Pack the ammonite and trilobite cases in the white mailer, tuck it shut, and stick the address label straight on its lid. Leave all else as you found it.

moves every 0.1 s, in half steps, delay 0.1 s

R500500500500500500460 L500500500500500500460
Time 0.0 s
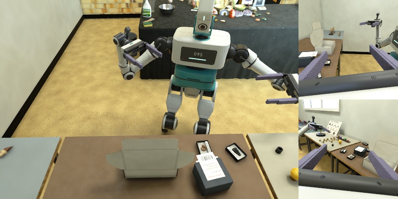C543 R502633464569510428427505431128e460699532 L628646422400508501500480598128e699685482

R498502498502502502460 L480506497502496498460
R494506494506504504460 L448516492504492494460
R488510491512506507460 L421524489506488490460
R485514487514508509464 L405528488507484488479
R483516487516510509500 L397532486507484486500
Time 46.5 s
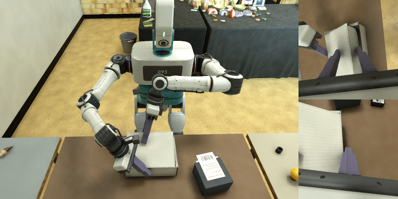C543 R497694343553584489481500402000e426660413 L492681377475587459499543590051e584627408

L502506500
L502500500502500500500
hold
L500498498
hold
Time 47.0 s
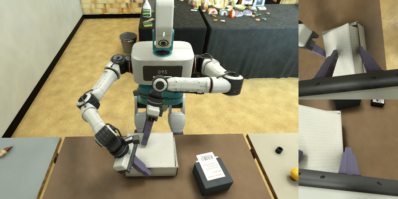C543 R497694343553584489481500402000e426660413 L492682377474588459499542591064e584628408

hold
L500498498
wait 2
L502470504
L504446508
L504460508e496510496
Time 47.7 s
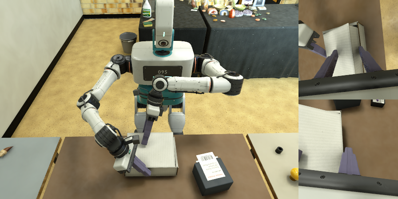C543 R497694343553584490481500402000e426660413 L492679377474588459499542591064e584627409

Le489556482
L500502500e479578479
Le477580483
Le474572489
Le470570493
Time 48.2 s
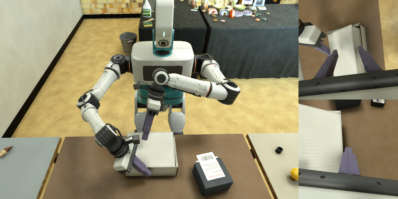C543 R497694343553584490481500402000e426660413 L493674378474588459499542591064e581639405

Le460572496
Re502500500 Le456572502
L500498500e444590506
L500502500500500500474e446574512
L510478502496500500500
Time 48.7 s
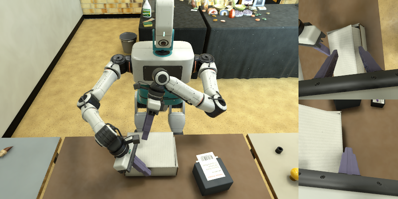C543 R497694343553584490481500402000e426660413 L493674378474588459499542591064e571659405

L524442509494502502500e520460493
R498480496 L548438504486506507500e578442489
R494450492e508466494 L572464495478510511500e628464499
R490426492500504500500e506450494 L588490490475512513500e645502516
R488410499500510500500 L590500490475514515500e642536534
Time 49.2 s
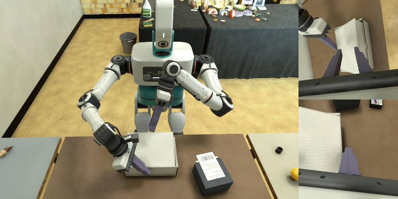C543 R496689342553584490481500402000e427657412 L503664378468581451501552586038e584655405

R491428512502518502500 L588510488475516515500
R499452530502528502500 L588510486473514513500
R504474542500534502500 L586514486473514513500
R504484544500536502500 L586520486473514515500
R504486544502536502500 L586526486475512515500
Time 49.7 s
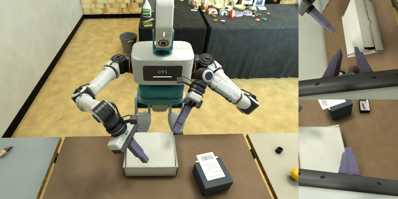C543 R495672348549585479461500408000e421650415 L527666375450561438503573569038e621669422

R504484546504534502500 L586530486473512515500
R504486546504534502500 L582534487473514513500
R504488544502532502500 L576538491475514513500
R502488536502528500500 L562532491478510511500
R501492524502518500500 L542520492484506507500
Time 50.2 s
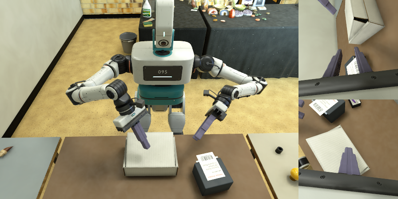C543 R496668360538586465433500426000e415647418 L550675372435536433499587548038e649670464

R501498514502510502500 L526512495490504504500
R500498510502508502500 L520512497494504504500
R501496512500508500500 L520512499494504504500
R501498512500508500500 L522512497494504504500
R501498512502508500500 L522512495494502502500
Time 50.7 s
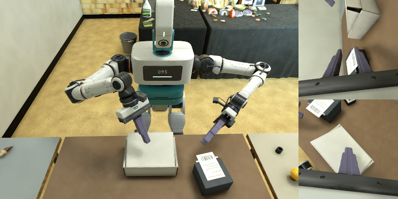C543 R496667365533586461424500435000e414645419 L558679371430526433497592539038e653657474

R503500514502508500500 L522512495492502502500
R501514524500510500500 L526514495490504504500e497542520
R502532536500510502500 L534518497488506506500e489588534
R502544538 L530514499490504506500e487578531
R499548534 L514506499
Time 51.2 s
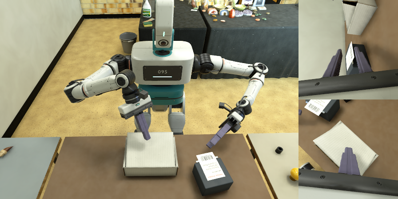C543 R496670371529586459419500442000e413646419 L565683370427518434494595532038e652665479

R497548526
R499546518
R503542512502500500500
R500532508
R500528504
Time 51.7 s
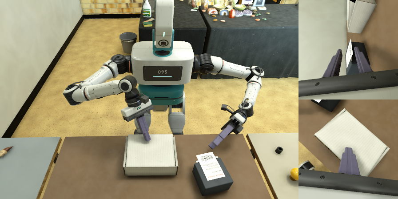C543 R496682377529586459418500442000e409652422 L567683370426515434493595530038e652669481

R500526504
R500520502
hold
hold
L483504485
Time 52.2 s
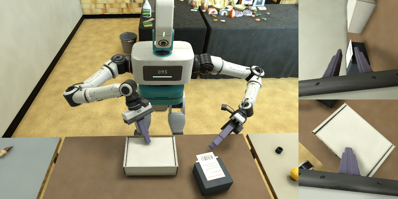C543 R496687378529586459418500442000e408655423 L567683370426515434493595530038e652669481

L469506471
L467506467
L469508471
L471506475
L477504481
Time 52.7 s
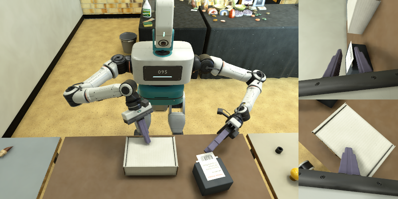C543 R496687378529586459418500442000e408655423 L560685363426515434493595530038e650671471

L488502491
hold
L500502500
L500500500500500498462
hold
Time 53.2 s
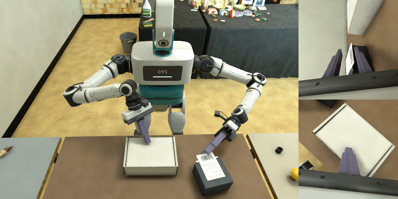C543 R496687378529586459418500442000e408655423 L557685361426515434493595530038e649672467

hold
hold
hold
hold
L500500498
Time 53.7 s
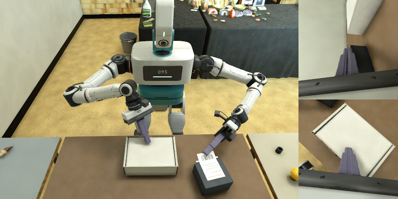C543 R496687378529586459418500442000e408655423 L557685361427516434493595530000e650671467

hold
hold
R487492483500494500500 L502478498
R472482463500488500500 L502454498
R460470448500482500500 L500438500
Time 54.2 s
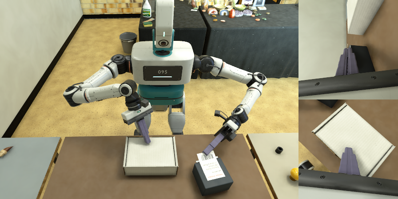C543 R495687377530587460420500441000e408655423 L557683361426516434493595530000e650670467

R456464444500480500500 L494430502
R454464442500480500500 L472428507500504502500
R456466446500480500500 L445436514500508502500
R464472455498484500500 L419468521500510500500
R475480467498488500500 L401494526500510500500
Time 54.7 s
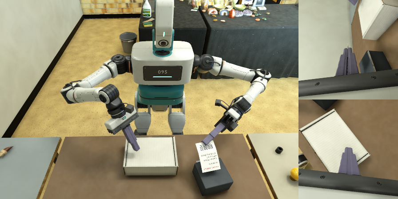C543 R483678362537587467432501427000e405653425 L551665362425516436494595530000e650662462

R487490483 L395506528500510502500
L395508528500512500500
R500500500 L397508528500512500500
L397508528500512500500
L397508526500512500500
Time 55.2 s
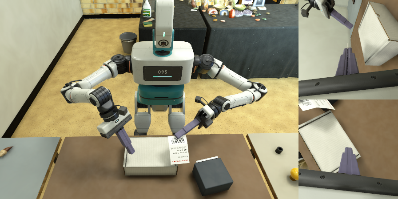C543 R480675358538587468436500423000e406652425 L523666370418516445497595531000e640674445

L403508526500510500500
L419506521500508500500
L441504517500506500500
L468502509500504500500
hold
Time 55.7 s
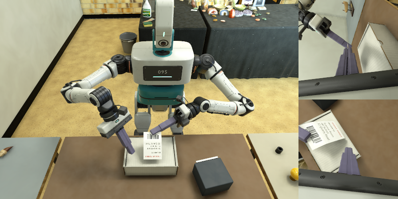C543 R480675358538587468436500424000e406651425 L499668376414516452500595531000e623686431

hold
hold
L502516502
R504502500 L502534502500498500500e505514516
R530508499 L502540504
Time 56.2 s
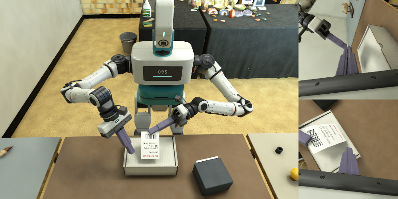C543 R480675358538587468436500424000e406652425 L498669377413516453500595531000e622687431

R560514497 L500536506
R582520499 L500534508
R584526498 L500532510
R554534500 L500530510
R520540499 L500528508
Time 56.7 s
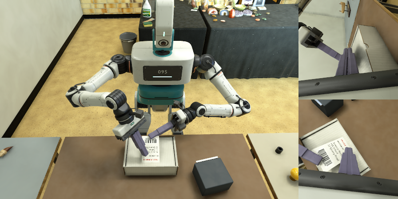C543 R496680357538587468436500424000e415652418 L498679378414516452500595531000e623692436

R504536500 L500518506
R500524500 L500506502500500500514
R500512498
hold
L500498500500500500500
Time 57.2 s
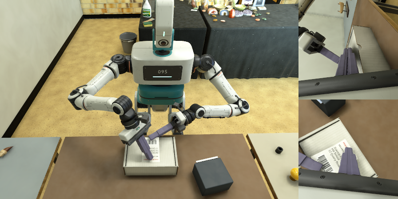C543 R499686357538586467436500424000e415656418 L498683380414516452500595531000e623694439

hold
hold
hold
hold
L500502498
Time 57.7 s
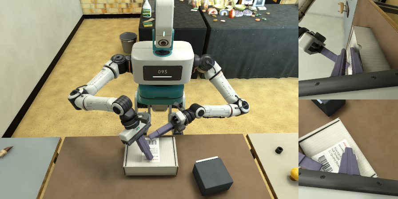C543 R499686357539586467436500424000e415656418 L498682380414515452500595531014e623694439

hold
hold
hold
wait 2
L500502496
hold
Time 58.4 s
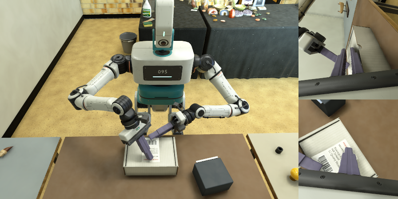C543 R499686357539586467436500424000e415656418 L498683380414516452500595531014e623694438

hold
hold
L511498516
L521496531
L529488533
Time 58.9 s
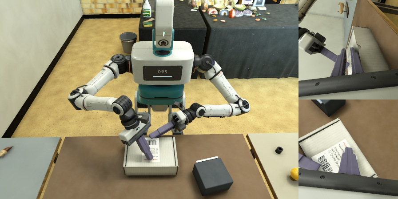C543 R499686357539586467436500424000e415656418 L499682382414516452500595531014e624694439

R500508500 L537480524
R500496500 L553466520
R498484506 L567452517500500500540
R499482532 L573446515500500500540
R498492556 L575448513500500500540
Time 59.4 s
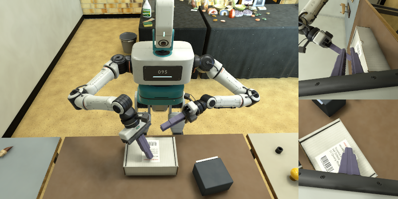C543 R499684358538587468436500424000e415655418 L514673388414516451500595531014e637684448

R500508542 L568456507500502500540
R501520514 L558466504500502500540
R500522500 L554470498500500500540
R500512500 L550474498500500500540
R500506500 L542478498500500502540
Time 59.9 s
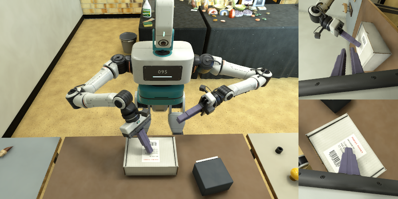C543 R499686365539586467435500424000e412656421 L531663390414516452501595531016e651660463

R500494500 L522488497500500502540
R500484510 L506498500500500500540
R500482546 L498500500500500500540
R499496572 L498500502500500500540
R498516550 L498500502500500500540
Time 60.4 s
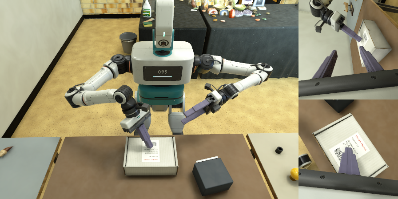C543 R499684372538586467436500424000e410655421 L536660389414516451500595531080e653656468

R501526516 L500500500500500500537
R500520500
R500508500
hold
hold
R496482502502500502540
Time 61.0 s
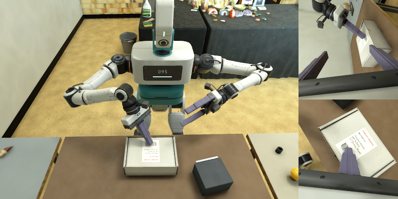C543 R499687376539586467435500424000e408657423 L536660389414516451500595531128e653656468

R486456507502504502540
R465442515500512500540
R439446525500520500540
R429448531500524500540
R429448533500526500540
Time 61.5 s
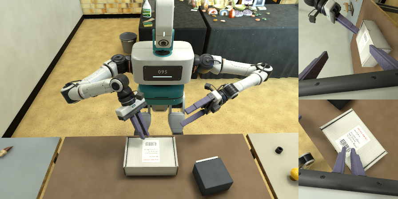C543 R491676380535587464429500430025e404652426 L535660389414516451500595531128e653656468

R429452531500526500540
R433454529502524500540
R445462524502518500540
R461474518500512502524
R478486509500508502500
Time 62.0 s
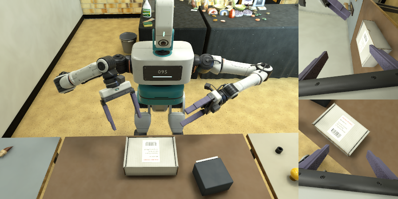C543 R473663388527586457415500447123e394645437 L535660389414516451500595531128e653656468

hold
hold
hold
hold
hold
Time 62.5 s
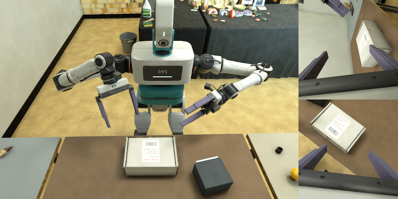C543 R470662389525587457413500450128e394644438 L535660389414516451500595531128e653656468

hold
hold
hold
hold
hold
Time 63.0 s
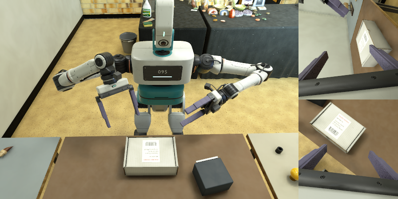C543 R470662389525587457413500450128e394644438 L535660389414516451500595531128e653656468

done
